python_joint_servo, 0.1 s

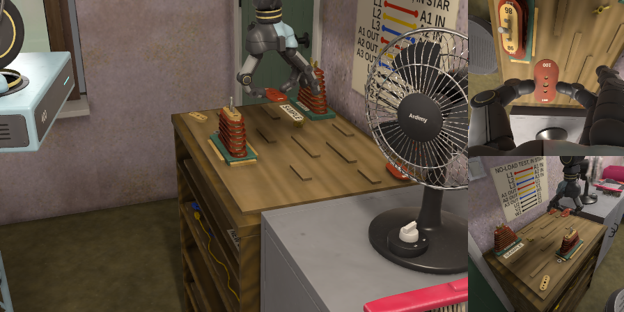R joints -46 37 -23 110 23 33 -10, 624 302 183, 7 2 -100, 94 32 7, 36, tips 0 -31 158, 30 101 174, 0 28 160, -30 100 173. Torso joints 646. Camera 443 -1026 642, 6 90 -42, 100 -7 -1
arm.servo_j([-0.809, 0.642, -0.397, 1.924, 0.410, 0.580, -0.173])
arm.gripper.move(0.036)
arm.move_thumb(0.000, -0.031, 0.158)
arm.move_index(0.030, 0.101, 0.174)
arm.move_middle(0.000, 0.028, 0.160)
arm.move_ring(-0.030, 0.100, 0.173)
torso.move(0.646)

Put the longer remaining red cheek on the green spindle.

arm.servo_j([-0.923, 0.603, -0.424, 1.991, 0.402, 0.559, -0.047])
arm.gripper.move(0.021)
arm.move_thumb(0.000, -0.029, 0.156)
arm.move_index(0.030, 0.100, 0.174)
arm.move_middle(0.000, 0.023, 0.158)
